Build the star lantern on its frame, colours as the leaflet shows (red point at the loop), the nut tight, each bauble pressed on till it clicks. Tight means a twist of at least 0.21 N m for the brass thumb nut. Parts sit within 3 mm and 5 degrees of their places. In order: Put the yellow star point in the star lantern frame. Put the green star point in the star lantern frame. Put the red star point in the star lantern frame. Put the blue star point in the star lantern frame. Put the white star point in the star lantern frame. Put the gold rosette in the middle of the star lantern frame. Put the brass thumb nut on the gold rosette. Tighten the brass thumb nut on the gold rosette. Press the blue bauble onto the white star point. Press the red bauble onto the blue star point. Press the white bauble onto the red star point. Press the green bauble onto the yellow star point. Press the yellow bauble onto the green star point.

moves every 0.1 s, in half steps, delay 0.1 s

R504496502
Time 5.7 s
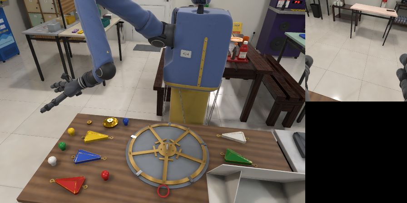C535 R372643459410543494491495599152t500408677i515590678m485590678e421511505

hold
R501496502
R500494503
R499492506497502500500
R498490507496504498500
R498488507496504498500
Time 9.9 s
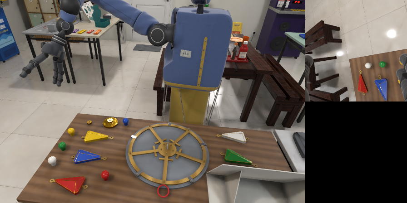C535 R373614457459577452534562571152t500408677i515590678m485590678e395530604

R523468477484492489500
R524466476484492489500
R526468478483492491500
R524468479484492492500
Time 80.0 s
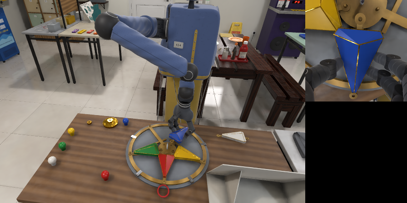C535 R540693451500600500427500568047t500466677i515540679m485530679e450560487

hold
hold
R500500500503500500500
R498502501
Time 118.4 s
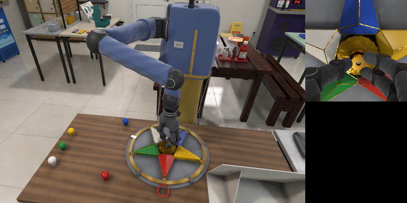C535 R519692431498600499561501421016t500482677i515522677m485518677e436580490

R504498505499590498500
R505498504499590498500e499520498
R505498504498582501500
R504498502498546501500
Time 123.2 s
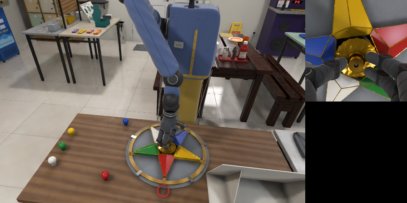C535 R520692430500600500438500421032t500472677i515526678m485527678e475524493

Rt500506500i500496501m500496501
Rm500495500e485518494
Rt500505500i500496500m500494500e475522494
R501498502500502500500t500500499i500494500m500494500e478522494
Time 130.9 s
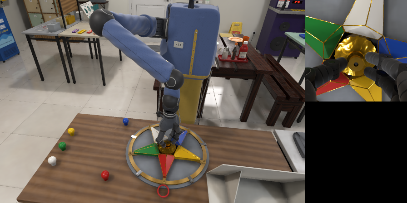C535 R520693430500600500573500569031t500472676i515526678m485526678e445556490

R501498502498402501500
R500496500498402501500
R501496502500402500500e526468500
R503496500500404500500
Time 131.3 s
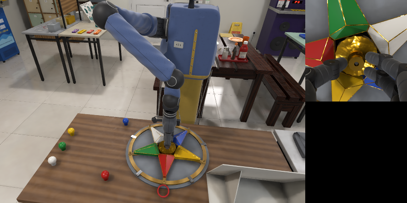C535 R520692430500600500507500600031t500472676i515526678m485526678e449549491

R503496500498402501500
R503498500498404501500e530470499
R504498502500402500500
R503496500500402500500
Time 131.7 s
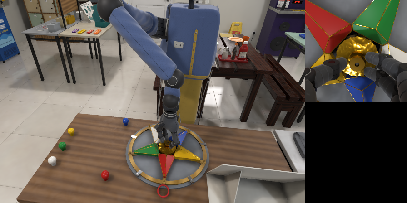C535 R520693430500600500438500578031t500472676i515526678m485526678e456541491

R501498502500404500500e533470500
R501496502498404501500
R502496503498402501500
R502498503500402500500
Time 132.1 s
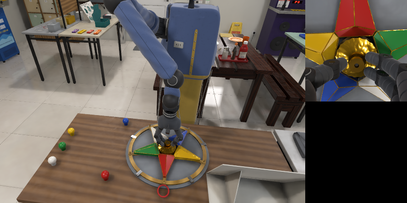C535 R520692430500600500401500516031t500472676i515526678m485526678e464533492

R501498502500402500500e543474500
R503496500500402500500
R503496500500404500500
R503496500498406501500e524490499
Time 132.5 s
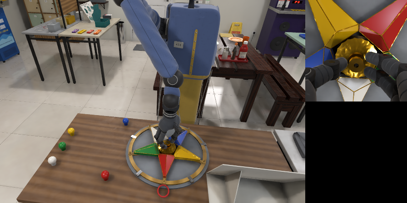C535 R521692431500600500417500445031t500472676i515526678m485526678e473526492

R501498502498432501500
R501498502500470500500
Re495510496
hold
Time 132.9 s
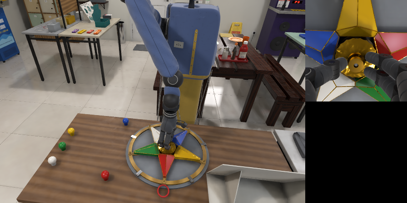C535 R520692431500600500453500412031t500472676i515526678m485526678e477523493

R501498502
Rt500505500i500496500m500495500
Re485516494
R501498502500502500500i500496500e475522494
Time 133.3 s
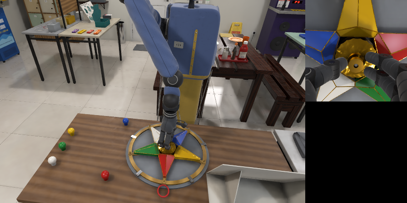C535 R521692430500600500453500412029t500473676i515525678m485525678e476524493

Rt500499500i500496500m500495500e478522494
Ri500496500m500495500e481522495
Ri500496500m500495500e479522493
R503496500500502500500i500496500m500500499e479522493
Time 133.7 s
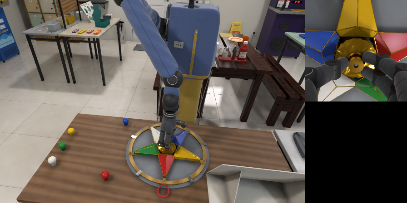C535 R520692430500600500452500412023t500474677i515520678m485519678e471527492

Ri500496501m500501500e481522495
R504498502500526500500i500496501e459542494
R502498503500564500500i500495500e435566492
R500500503500588500500i500498500e423584492
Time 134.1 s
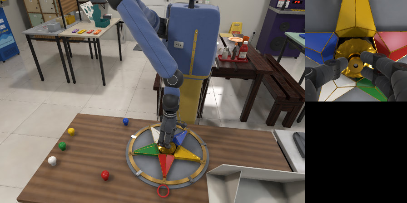C535 R521692430501600500445500417022t500474677i515516679m485520678e464532492

R500500503500596500500t500507498i500495498m500494498
R502498503501596502500t500512496i500492496m500490496
R505496504501596502500t500516494i500489494m500488495
R504496502500596500500i500489495m500490496
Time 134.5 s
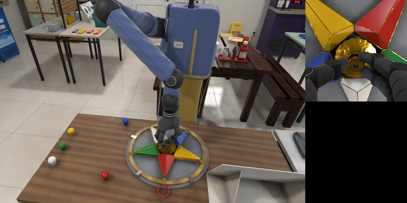C535 R520692430500600500404500472017t500476676i515514678m485518678e452545491

R502496503500598500500i500487495m500489496
R502496503500598500500
R502496503500600500500
R504496502500598500500e483534498
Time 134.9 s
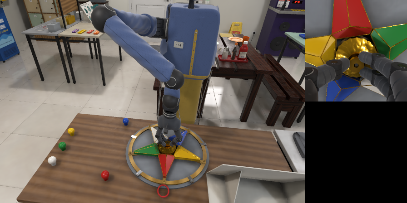C535 R520693430500600500410500544015t500477676i515513678m485517677e446554491

R505496504500596500500
R505496504500594500500
R506496501499590498500e492520499
R506496501499588498500e494514499
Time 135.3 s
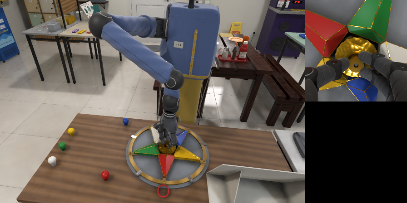C535 R520693430500600500463500593015t500477676i515513678m485517677e442562490

R506496501500590500500
R506496501502596499500e490532497
R506496501500598500500
R506496501500596500500
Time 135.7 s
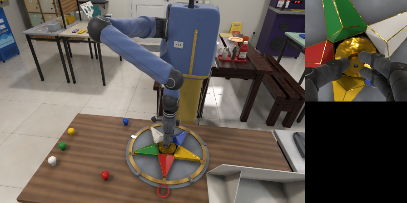C535 R520693431500600500532500595015t500477676i515513678m485517677e440566490

R506496501499598498500e492532499
R504496499499598498500
R504496499500598500500
R504496499500596500500
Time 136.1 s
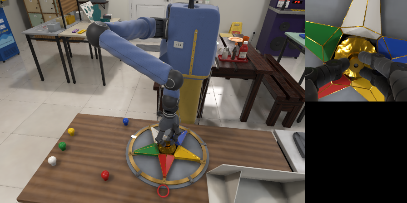C535 R520693431500600500587500549015t500477676i515513678m485517677e438572491

R503498498500596500500e494526499
R503498498500598500500
R503496498500598500500
R502498499500596500500e493528501
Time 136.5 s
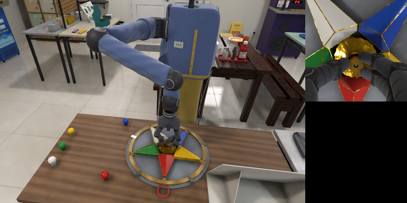C535 R520693431500600501599500486015t500477676i515513678m485517677e436578490

R502498499500598500500
R502498499498596501500e496516501
R502498499498592501500e504486499
R500498500500588500500
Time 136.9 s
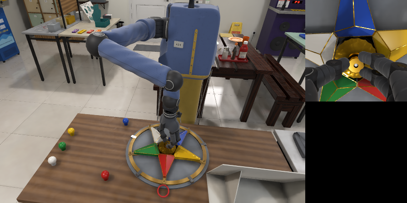C535 R521693431500600500557500418015t500477676i515513678m485517677e435583490

R500498500500590500500e496514501
R498498501500588500500
R498498501500554500500
R498498501500520500500
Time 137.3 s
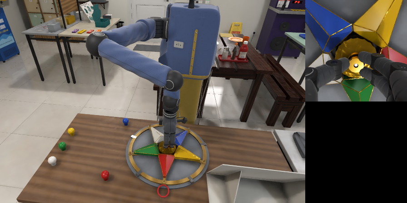C535 R521693430500600500493500400015t500477676i515513678m485517677e435584491

hold
hold
R501498502500500500500
hold
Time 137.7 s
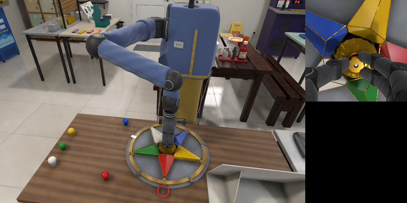C535 R521693430501600500484500401015t500477676i515513678m485517677e435585491

hold
hold
R501498502500500500500
hold
hold
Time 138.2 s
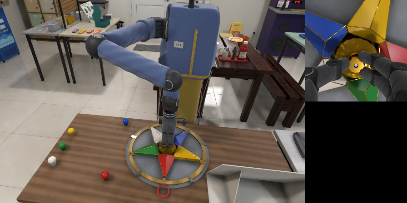C535 R521693430501600500483500401015t500477676i515513678m485517677e434585491

hold
Ri500489496m500490497
R501498502501498502500t500506498i500495498m500495499e508490497
R500496503500496503500t500499500i500501500m500501500e506480498
Rt500498500i500502500m500502500e504478499
R500498503500492500500t500497500i500502500m500503500e504482499
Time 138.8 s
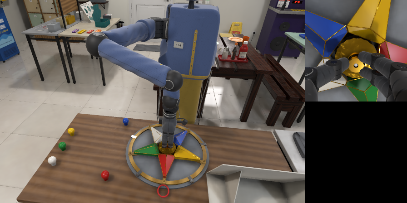C535 R521693430500600500484500401017t500476676i515514678m485517678e435583491

R500498500500458500500t500497500i500503500m500504500e504480499
R500498500500422500500t500496500i500510500m500506500
R501498502500406503500t500499500i500512500e509474498
R504498502498400501500i500509500m500504500
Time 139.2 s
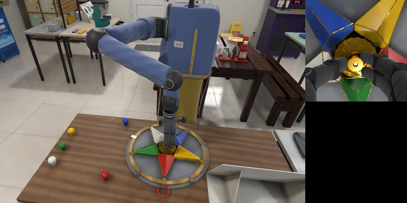C535 R520693430501600500514500401025t500472676i515518678m485522678e436578491

R506494501500402500500i500504500e513472497
R503496500500402500500
R501498502498402501500i500499500
R501498502498404501500e512474499
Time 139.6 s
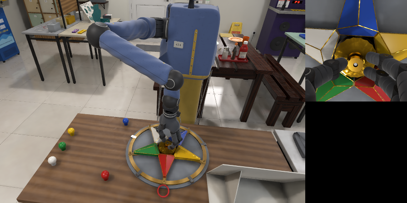C535 R521693430500600500578500437031t500472676i515527678m485525678e438571490

R501496502500402500500
R503496500500404500500
R501498502500410500500e516474498
R503496500498414501500e512480499
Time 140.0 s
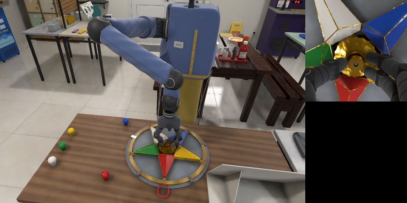C535 R520693431500600500600500497031t500472676i515526678m485526678e440565490

R504496502498412501500
R502498503500406500500
R501496502500402500500
R503498500498402501500
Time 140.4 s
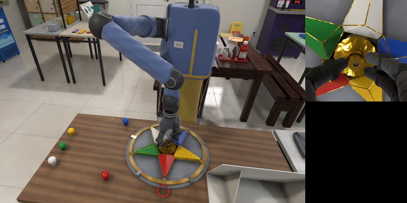C535 R521693431500600500574500568031t500472676i515526678m485526678e443560490

R503498500498404501500e522470498
R503496500498404501500
R501496502498402501500
R501496502500402500500
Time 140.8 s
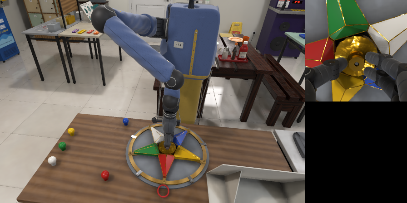C535 R521693430500600500508500600031t500472676i515526678m485526678e447553491

R501498502500402500500e524470499
R503498500498402501500
R504496502498404501500
R501496502500402500500e530468499
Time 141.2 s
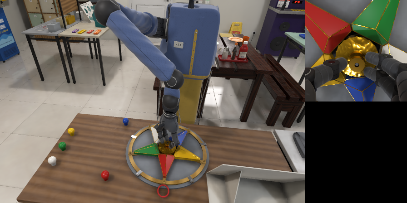C535 R520693430500600500439500579031t500472676i515526678m485526678e452545491

R501496502500404500500
R503496500498402501500
R504498502500402500500
R501498502500402500500e538470501
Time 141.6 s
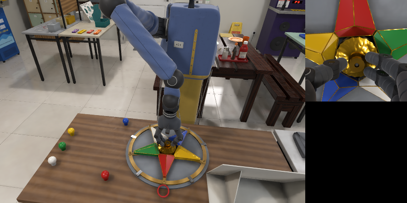C535 R521693430500600500401500517031t500472676i515526678m485526678e459538491

R501498502498404501500
R504496502498404501500
R501496502500404500500
R500496500500406500500
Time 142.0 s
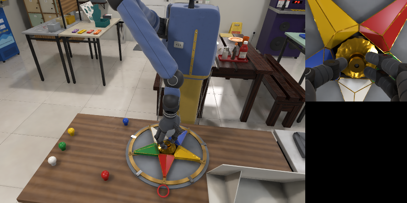C535 R521693430500600500412500453031t500472676i515526678m485526678e468530492

R503498500500430500500
hold
R501496502500496500500
hold
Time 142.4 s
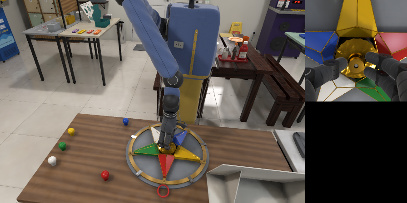C535 R521693430500600500452500413031t500472676i515526678m485526678e473526492

Ri500499500m500499500
R503498500t500504500i500495500m500496500
Re491514495
Ri500495500m500496500e482520494
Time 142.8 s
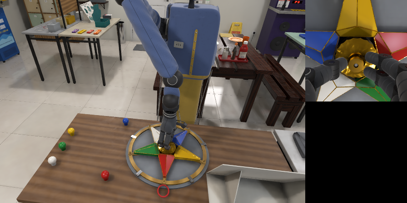C535 R520693430501600500451500413029t500473676i515525678m485525678e473526492

R501498502498502501500t500504500i500495500m500496500e479520496
R501498502t500499500i500495500m500496500e481522495
Rt500499500i500495500m500496500e481522495
Ri500495500m500501500e481522495
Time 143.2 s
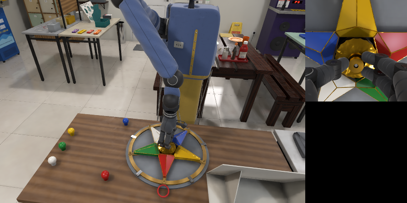C535 R521693430500600500451500413022t500476676i515519678m485521678e469529492

R501498502500502500500i500495500e481524495
R502498503500530500500t500501500i500499500m500499500e467536493
R502498503500568500500t500506498i500497498m500495499e443562491
R501498502502590499500t500509497i500494497m500492498
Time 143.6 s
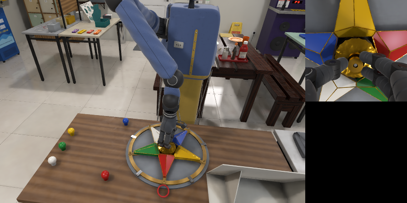C535 R521693430500600500443500418021t500474676i515515679m485521678e463533492

R500500503502596499500t500511497i500493497m500490497
R502498503500598500500t500511496i500493497m500491497
R502496503500598500500t500512496i500491497m500491497
R502498503500598500500t500513495i500491496m500490496
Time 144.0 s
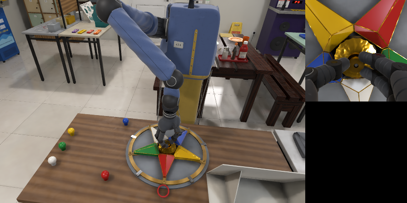C535 R520693430500600500403500474016t500477676i515514677m485518678e453544491

R502498503500596500500e481538495
R504498502500598500500
R505498504502598499500
R505498504502596499500e480540498
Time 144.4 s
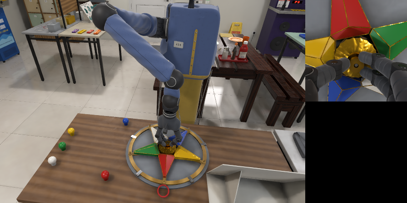C535 R520693430500600500412500547016t500478676i515514677m485518677e447552491

R505498504500598500500
R505498504500596500500
R505498504500598500500e486534498
R507498502500594500500e496516498
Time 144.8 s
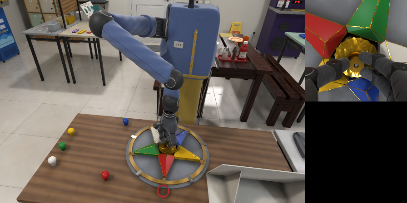C535 R520693430500600500466500594016t500478676i515514677m485518677e443560490

R506498501500588500500
R506498501500588500500e493522498
R506498501499592498500
R506498501500596500500
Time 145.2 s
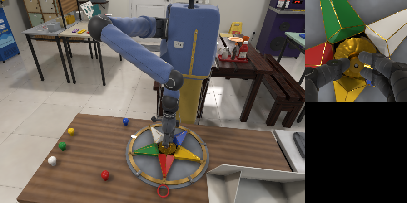C535 R520693431500600501535500594016t500478676i515514677m485518677e441564490

R506498501500598500500
R507498499500598500500e493530498
R506498498500598500500
R504498499500598500500
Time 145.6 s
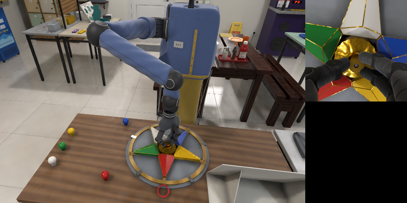C535 R520693431500600501589500546015t500478676i515513677m485518677e438571490

R504498499500598500500e490534500
R503498498500598500500
R503498498498598501500e494528499
R503498498498598501500
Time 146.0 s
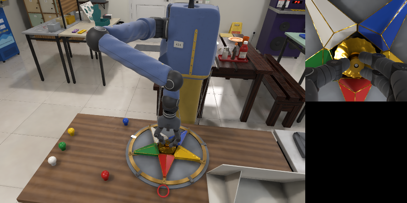C535 R520693431500600501596500474015t500478675i515514677m485518677e436578490

R502498499500598500500e497524500
R502498499500598500500
R502498499500598500500
R500498500500596500500e496516501
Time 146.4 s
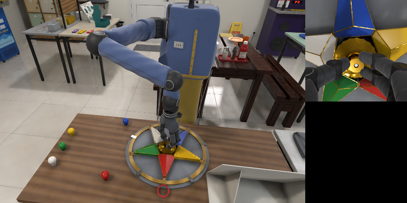C535 R521693431500600500553500415015t500478676i515513677m485518677e435583490

R500498500500590500500e506484498
R500498500501578502500
R500498500500546500500
R498498501500514500500
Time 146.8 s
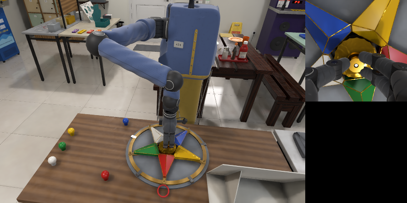C535 R521693430500600500489500401016t500478676i515514677m485518677e435583490

R498498501i500492498m500489496
hold
R501498502500500500500
hold
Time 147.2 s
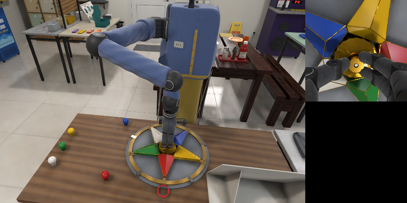C535 R521693430501600500482500402016t500478676i515513677m485518677e435584491

R501498502
hold
R501498502500500500500
hold
hold
